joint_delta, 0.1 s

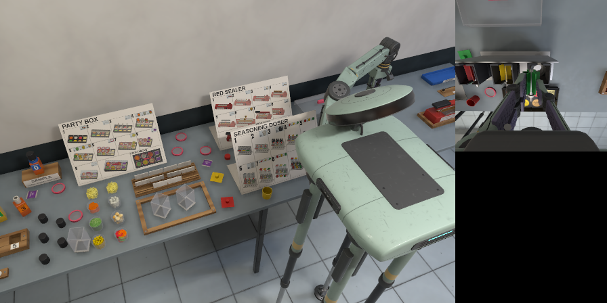R joints 29 112 92 44 -107 -105 -75, 621 -519 1017, 1 1 -100, 0 -100 -1, 18. Torso joints 611. Base. Camera -491 682 2107, 65 -25 -72, -36 -93 0

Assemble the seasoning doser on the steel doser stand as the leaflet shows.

R540488513450516508515497 B500500500
